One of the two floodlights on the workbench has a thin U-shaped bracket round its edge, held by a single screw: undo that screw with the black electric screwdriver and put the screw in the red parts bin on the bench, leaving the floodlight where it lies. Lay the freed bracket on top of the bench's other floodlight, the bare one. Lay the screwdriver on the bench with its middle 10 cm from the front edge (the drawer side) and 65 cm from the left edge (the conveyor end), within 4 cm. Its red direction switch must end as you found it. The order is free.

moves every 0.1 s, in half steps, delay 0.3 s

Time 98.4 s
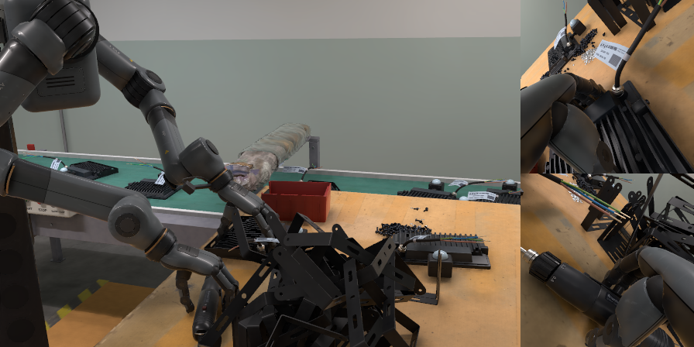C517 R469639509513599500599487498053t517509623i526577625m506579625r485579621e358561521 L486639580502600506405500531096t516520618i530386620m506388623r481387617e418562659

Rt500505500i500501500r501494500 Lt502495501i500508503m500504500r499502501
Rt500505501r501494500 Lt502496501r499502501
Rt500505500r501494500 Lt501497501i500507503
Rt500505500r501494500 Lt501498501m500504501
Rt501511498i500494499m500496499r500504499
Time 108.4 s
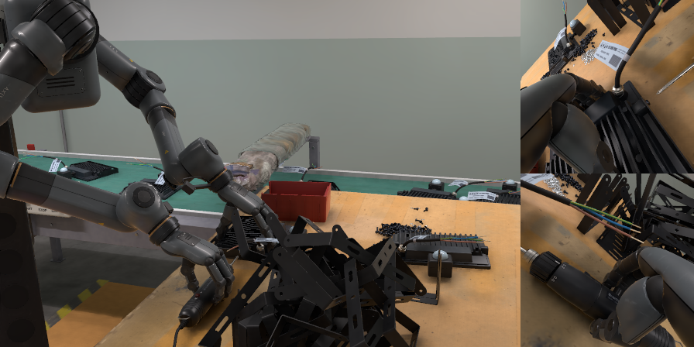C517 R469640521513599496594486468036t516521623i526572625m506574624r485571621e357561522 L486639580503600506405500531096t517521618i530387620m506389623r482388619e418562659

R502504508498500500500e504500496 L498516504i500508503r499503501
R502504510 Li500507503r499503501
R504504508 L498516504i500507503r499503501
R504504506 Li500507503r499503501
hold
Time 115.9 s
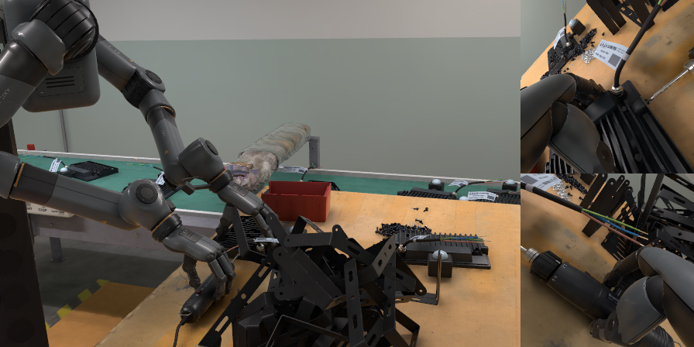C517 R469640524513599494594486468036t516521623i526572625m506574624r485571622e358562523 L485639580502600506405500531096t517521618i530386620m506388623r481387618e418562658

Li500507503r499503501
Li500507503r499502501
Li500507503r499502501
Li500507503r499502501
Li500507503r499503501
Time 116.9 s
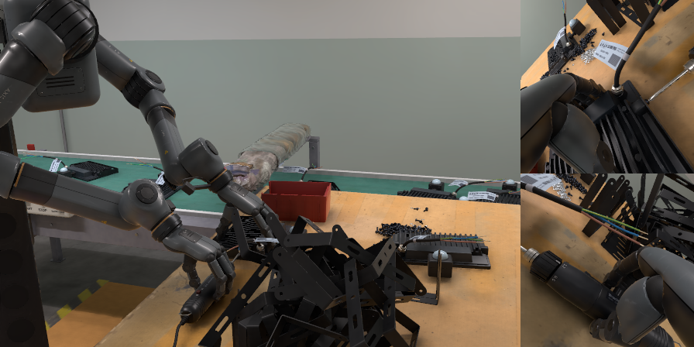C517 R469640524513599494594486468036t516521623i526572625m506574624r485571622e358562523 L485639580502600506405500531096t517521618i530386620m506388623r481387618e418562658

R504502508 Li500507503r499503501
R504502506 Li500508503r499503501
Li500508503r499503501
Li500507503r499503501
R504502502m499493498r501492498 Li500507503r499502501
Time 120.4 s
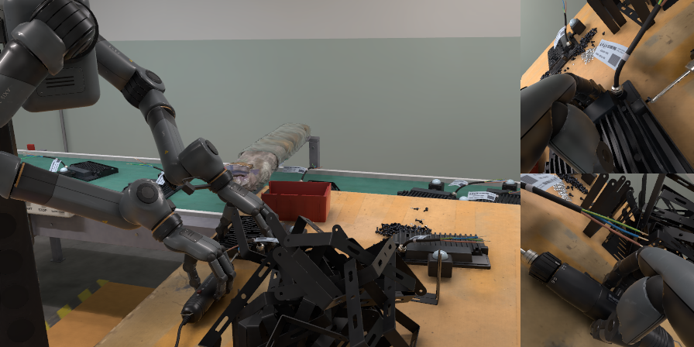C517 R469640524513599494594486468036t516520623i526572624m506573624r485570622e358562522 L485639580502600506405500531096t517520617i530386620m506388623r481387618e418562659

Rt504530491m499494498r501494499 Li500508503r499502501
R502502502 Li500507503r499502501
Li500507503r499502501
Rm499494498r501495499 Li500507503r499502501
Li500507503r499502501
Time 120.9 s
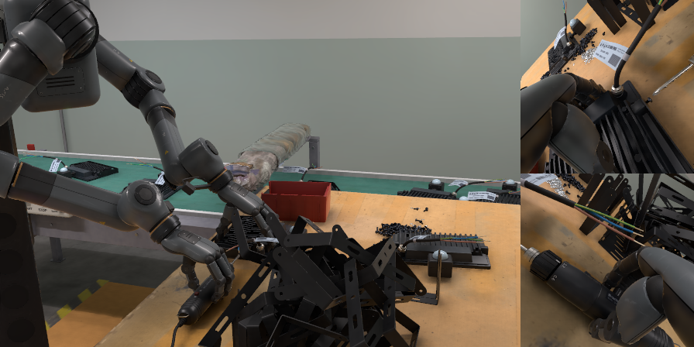C517 R469640522513599494594486468036t517520624i526572625m506573624r485570622e358562522 L486639580503600506405500531096t516521617i530387620m506388623r481387618e418562658

Li500507503r499502501
Li500507503r499502501
Li500507503r499502501
Li500507503r499503501
Li500507503r499503501
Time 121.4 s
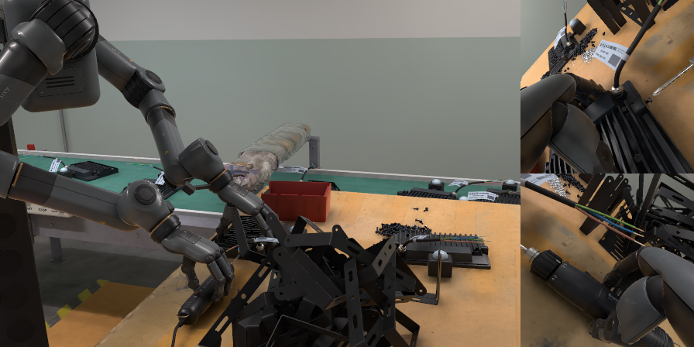C517 R469640522513599494594486468036t517520623i526572625m506573624r485570622e358562522 L485639580503600507405501531096t516521617i530386620m506388623r481387618e418562658

Li500507503r499503501
Li500507503r499502501
Li500507503r499502501
Li500507503r499502501
Rt503529492m499493498 Li500507503r499503501
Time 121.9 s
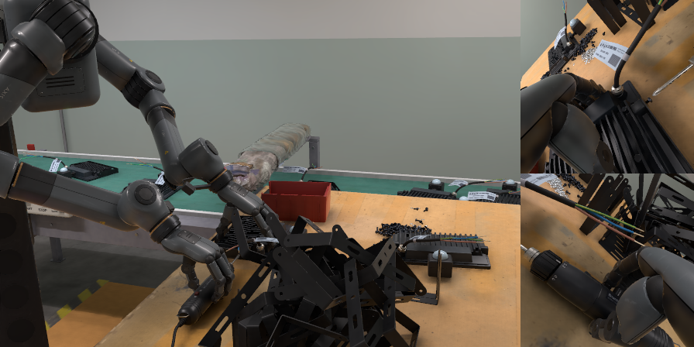C517 R469640522513599494594486468036t517520623i526572625m506573624r485570622e358562522 L485639580503600507405501531096t516521617i530386620m506388623r481387618e418562658

Li500507503r499503501
Li500507503r499503501
Li500507503r499502501
Li500507503r499502501
Li500507503r499502501
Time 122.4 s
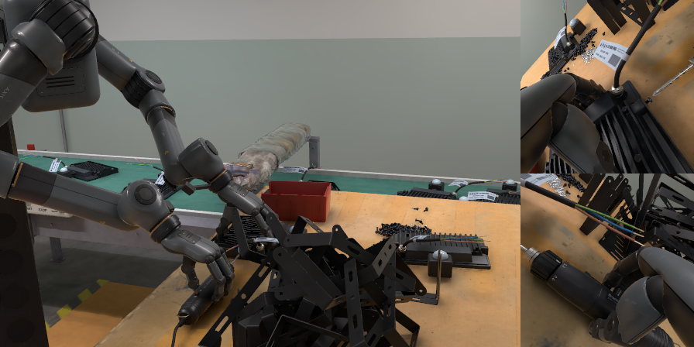C517 R469640522513599494594486468036t517520624i526572625m506573624r485570622e358562522 L485639580503600506405501531096t516521617i530386620m506388623r481387618e418562658

Li500507503r499503501
R500502502 Li500507503r499503501
R500502506 Li500507503r499503501
Li500507503r499502501
Li500507503r499502501
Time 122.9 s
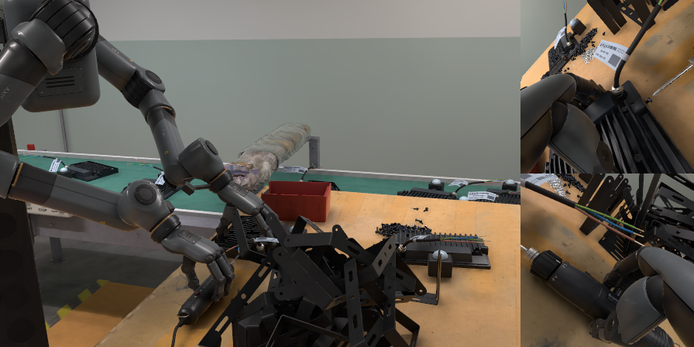C517 R469640522513599494594486468036t517520624i526572625m506573624r485570622e358562522 L485639580503600506405501531096t516521617i530386620m506388623r481387618e418562658

Li500507503r499502501
Li500507503r499503501
Li500507503r499503501
Li500507503r499503501
Rt502529491i499483496m499494498 Li500507503r499502501
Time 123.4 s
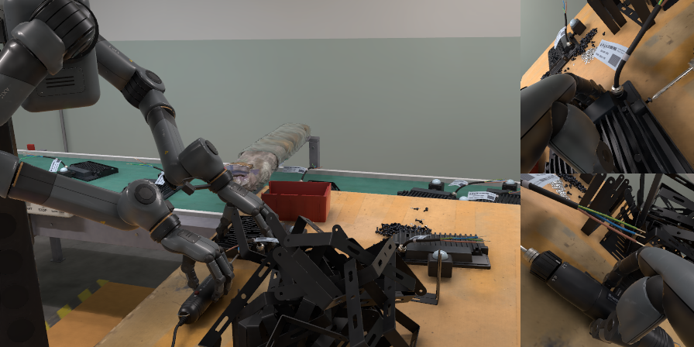C517 R468640523513599494594486468036t517520624i526572625m506573624r485570622e358562522 L485639580503600506405501531096t516521617i530386620m506388623r481387618e418562658

Li500507503r499502501
Li500507503r499502501
Li500507503r499503501
Li500507503r499503501
Li500507503r499503501
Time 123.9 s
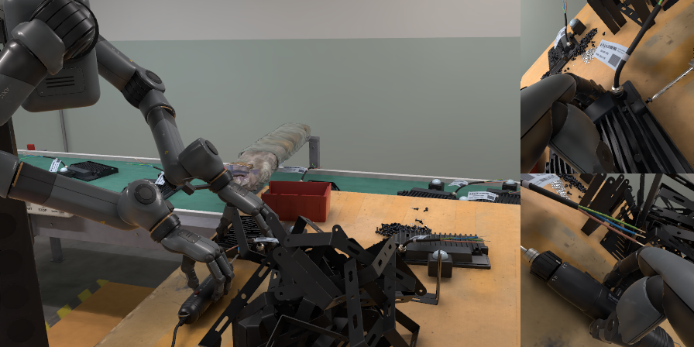C517 R468640523513599494594486468036t516520623i526572625m506573624r485570622e358562522 L485639580503600506405501531096t516521617i530386620m506388623r481387618e418562658

Li500507503r499502501
Li500507503r499502501
Li500507503r499502501
Li500507503r499503501
Li500507503r499503501
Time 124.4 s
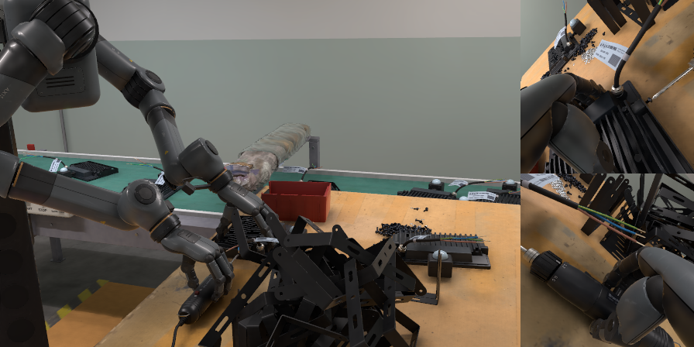C517 R468640523513599494594486468036t516520623i526572625m506573624r485570622e358562523 L485639580503600506405501531096t516521617i530386620m506388623r481387618e418562658

Li500507503r499503501
Li500507503r499502501
R502502500 Li500507503r499502501
R504502502 Li500507503r499502501
R506502504 Li500507503r499503501
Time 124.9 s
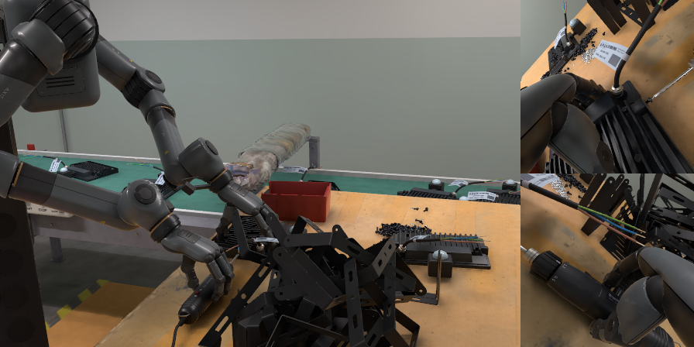C517 R468640523513599494594486468036t516520623i526572625m506573624r485570622e358562523 L485639580503600506405501531096t516521617i530386620m506388623r481387618e418562658

R504502506 Li500507503r499503501
Li500507503r499503501
Li500507503r499502501
R502502500t504529492i499484496m499493498r501493498 Li500507503r499502501
R502502498 Li500507503r499502501
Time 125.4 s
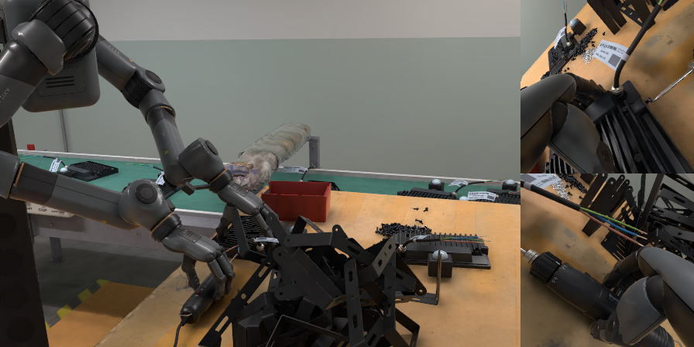C517 R469640524512599494594486468036t515520623i526572625m506573624r485571622e358562523 L485639580503600507405501531096t516521617i530386620m506388623r481387618e418562658

Li500507503r499503501
Li500507503r499503501
Li500507503r499503501
Li500507503r499502501
Li500507503r499502501
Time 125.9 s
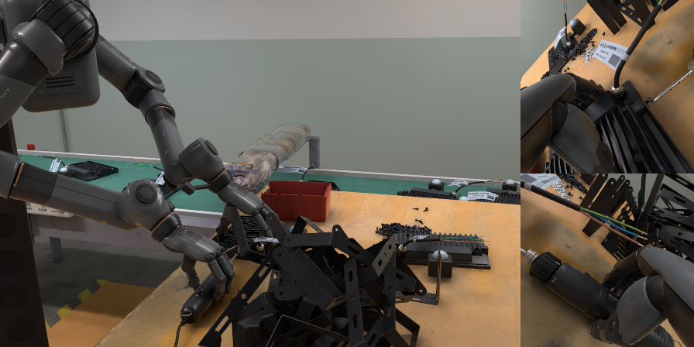C517 R469640524513599494594486468036t515520623i526572625m506573624r485571622e358562523 L485639580503600506405501531096t516521617i530386620m506388623r481387618e418562658

Li500507503r499502501
Li500507503r499503501
Rt505529492i499484496m499493498r501492498 Li500507503r499503501
Li500507503r499503501
Li500507503r499502501
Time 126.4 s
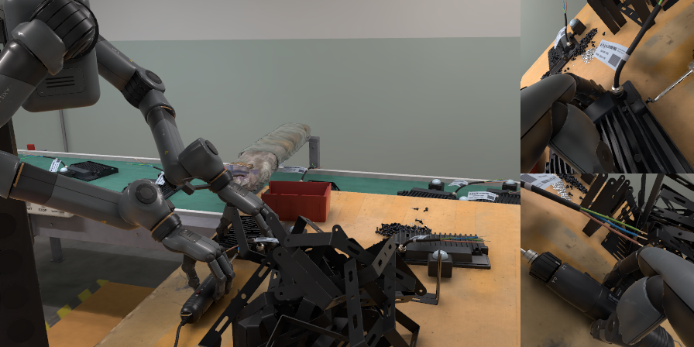C517 R469640524512599494594486468036t515520623i526572625m506573624r485571622e358562523 L485639580503600506405501531096t516521617i530386620m506388623r481387618e418562658

Li500507503r499502501
Li500507503r499502501
Li500507503r499503501
Li500507503r499503501
Li500507503r499503501
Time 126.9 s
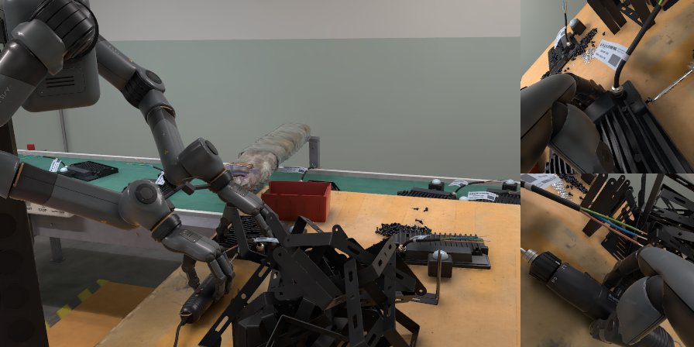C517 R469640524512599494594486468036t516520623i526572625m506573624r485570622e358562522 L485639580503600506405501531096t516521617i530386620m506388623r481387618e418562658

Ri499484496m499493498 Li500507503r499502501
Ri499484496m499493498 Li500507503r499502501
Ri499484496m499493498 Li500507503r499502501
Ri499484496m499493498 Li500507503r499503501
Ri499484496m499494498 Li500507503r499503501
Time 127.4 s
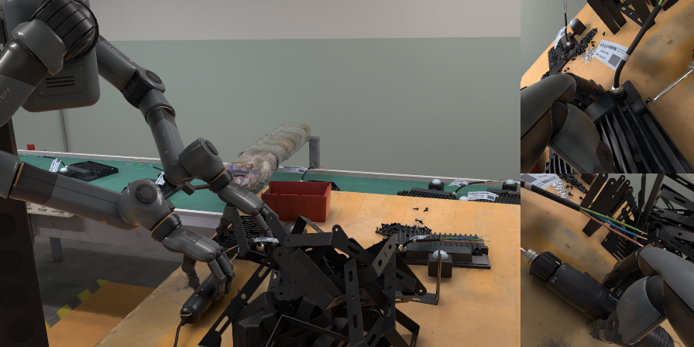C517 R469640524513599494594486468036t516520623i526572625m506573624r485570622e358562522 L485639580503600506405501531096t516521617i530386620m506388623r481387618e418562658

R500502494i499484496m499494498 Li500507503r499503501
R498502488i499484496m499493498 Li500507503r499502501
R498502488498500500500i499484496m499493498r501493498 Li500507503r499502501
R500502494m499494498r501495499 Li500507503r499502501
R502502500498500502500 Li500507503r499503501
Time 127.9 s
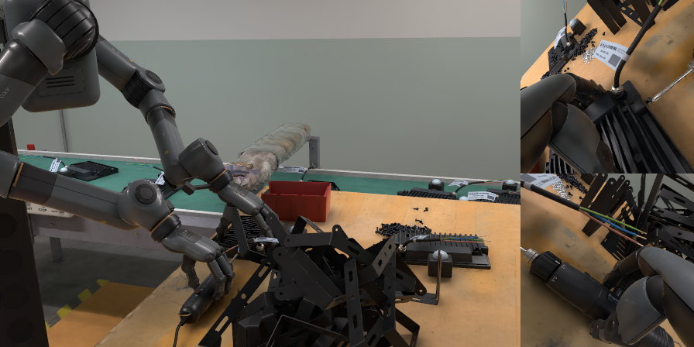C517 R469640523513599494594486468036t517520623i526572625m506573624r485570622e358562522 L485639580503600506405501531096t516521617i530386620m506388623r481387618e418562658

R504502504 Li500507503r499503501
Li500507503r499503501
Li500507503r499502501
Li500507503r499502501
Li500507503r499502501
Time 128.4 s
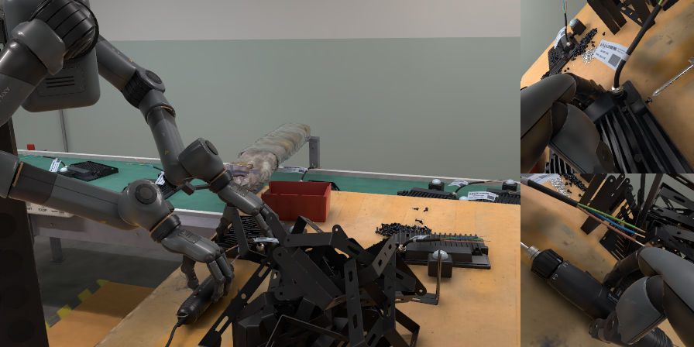C517 R468640522512599493594487469036t517520623i526572625m506573624r485569622e358562522 L485639580503600507405501531096t516521617i530386620m506388623r481387618e418562658

Li500507503r499503501
Li500507503r499503501
Rt502530491m499494498r501496499 Li500507503r499503501
Li500507503r499502501
Li500507503r499502501
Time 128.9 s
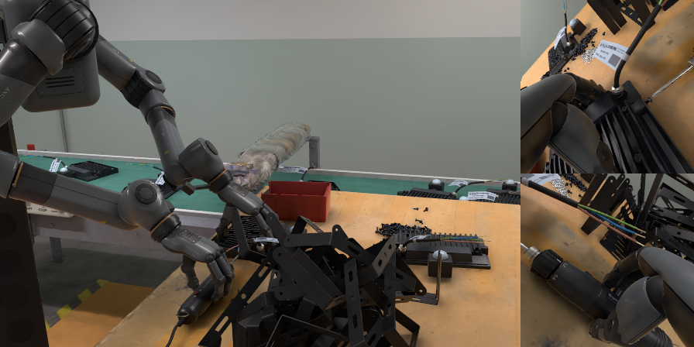C517 R468640523512599493594487468036t517520623i526572625m506573624r485569622e358562522 L485639580503600507405501531096t516521617i530386620m506388623r481387618e418562658

Li500507503r499502501
Ri499483496m499494498r501494498 Li500507503r499503501
Li500507503r499503501
Li500507503r499503501
Li500507503r499502501
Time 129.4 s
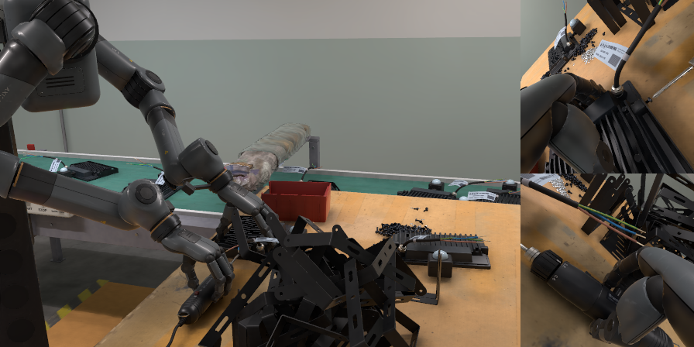C517 R469640523512599493594487468036t517520623i526572625m506573624r485570622e358562522 L485639580503600506405501531096t516521617i530386620m506388623r481387618e418562658

Li500507503r499502501
Li500507503r499502501
Li500507503r499503501
Li500507503r499503501
Li500507503r499503501
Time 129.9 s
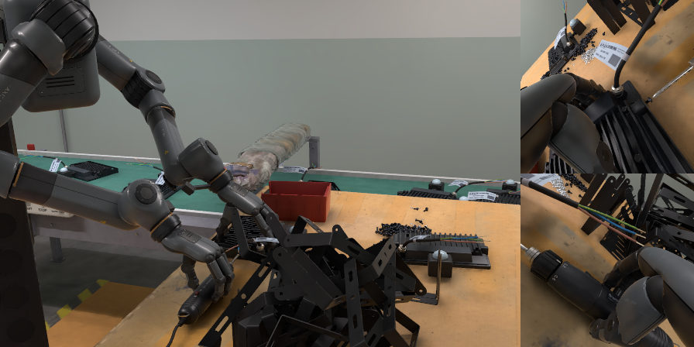C517 R469640523512599493594487468036t517520623i526572625m506573624r485570622e358562522 L485639580503600506405501531096t516521617i530386620m506388623r481387618e418562658

Li500507503r499502501
R502502504 Li500507503r499502501
Li500507503r499502501
Li500507503r499503501
Ri499483495m499494498r501493498 Li500507503r499503501
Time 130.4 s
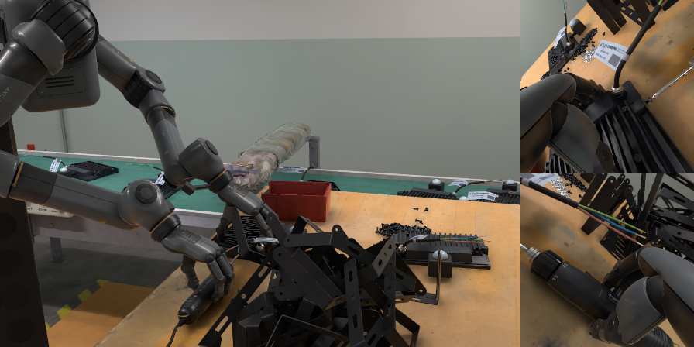C517 R469640523512599493594487468036t517520623i526572625m506573624r485570622e358562522 L485639580503600506405501531096t516521617i530386620m506388623r481387618e418562658

Ri499483495m499494498 Li500507503r499503501
Ri499483496m499494498 Li500507503r499502501
Ri499484496m499494498 Li500507503r499502501
Ri499484496m499494498 Li500507503r499502501
Ri499483496m499494498 Li500507503r499503501
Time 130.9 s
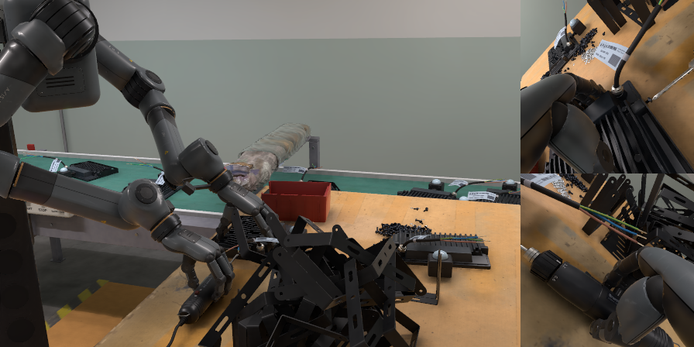C517 R469640523512599493594487468036t516520623i526572624m506573624r485570622e358562522 L485639580503600506405501531096t516521617i530386620m506388623r481387618e418562658

Ri499483496m499494498 Li500507503r499503501
Ri499483496m499494498 Li500507503r499503501
Ri499483495m499494498 Li500507503r499502501
Ri499483495m499494498 Li500507503r499502501
Ri499483496m499494498 Li500507503r499502501
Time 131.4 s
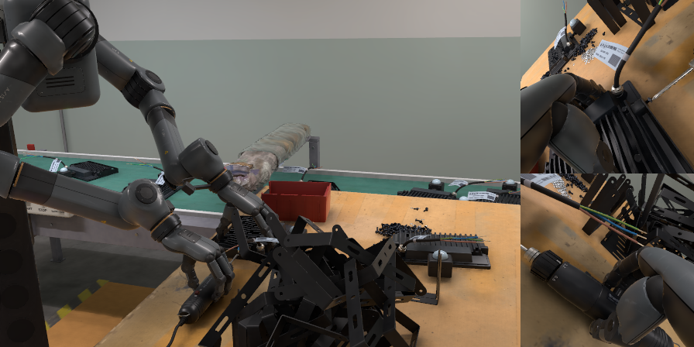C517 R469640523512599493594487469036t516520623i526572625m506573624r485570622e358562522 L485639580503600506405501531096t516521617i530386620m506388623r481387618e418562658

Ri499484496m499494498 Li500507503r499503501
Ri499484496m499494498 Li500507503r499503501
Ri499483496m499494499 Li500507503r499503501
Ri499483496m499494499 Li500507503r499502501
Ri499483496m499494498 Li500507503r499502501
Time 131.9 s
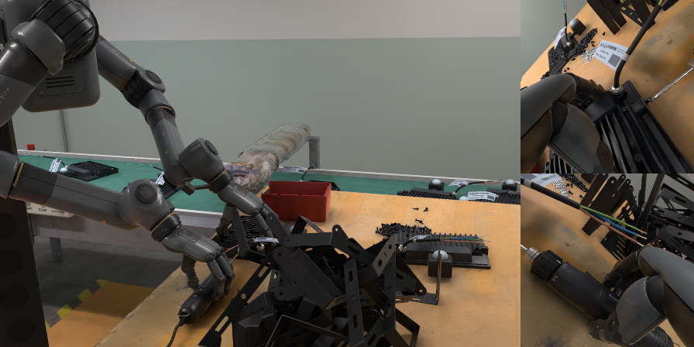C517 R469640523512599493594487469036t516520623i526572624m506573624r485570622e358562522 L485639580503600506405501531096t516521617i530386620m506388623r481387618e418562658

Ri499483496m499494498 Li500507503r499502501
R504502500i499483496m499494498 Li500507503r499503501
R506502498i499483496m499494498 Li500507503r499503501
Ri499484496m499494498 Li500507503r499503501
Ri499484496m499494498 Li500507503r499502501
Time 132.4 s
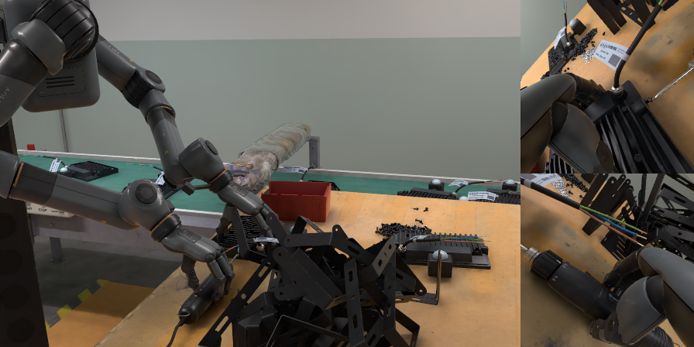C517 R469640523512599493594487469036t516520623i526572625m506573624r485570622e358562522 L485639580503600506405501531096t516521617i530386620m506388623r481387618e418562658

Ri499484496m499494498 Li500507503r499502501
Ri499484496m499494498 Li500507503r499502501
Ri499484496m499494498 Li500507503r499503501
Ri499484496m499494498 Li500507503r499503501
Ri499484496m499494498 Li500507503r499503501
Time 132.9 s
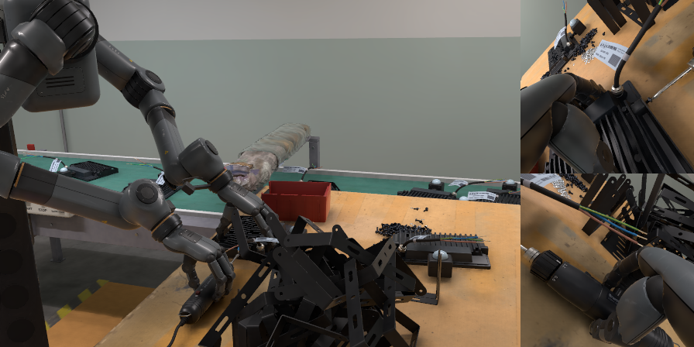C517 R469640523512599493594487469036t516520623i526572625m506573624r485570621e358562522 L485639580503600506405501531096t516521617i530386620m506388623r481387618e418562658

Ri500484496m499494498 Li500507503r499502501
Rm499494498 Li500507503r499502501
Rm499494498 Li500507503r499502501
Rm499494498 Li500507503r499503501
Rm499494498 Li500507503r499503501
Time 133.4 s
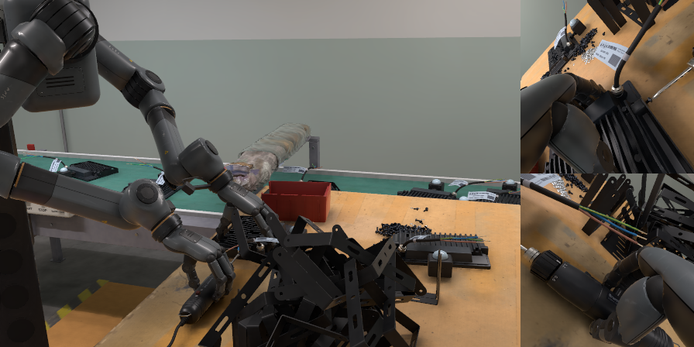C517 R469640523512599493594487469036t516520623i526572625m506573624r485570621e358562522 L485639580503600506405501531096t516521617i530386620m506388623r481387618e418562658

Ri500484495m499494498 Li500507503r499503501
Rm499494498 Li500507503r499502501
Ri500484496m499494498 Li500507503r499502501
Ri500484496m499494498 Li500507503r499502501
Ri500484496m499494498 Li500507503r499503501
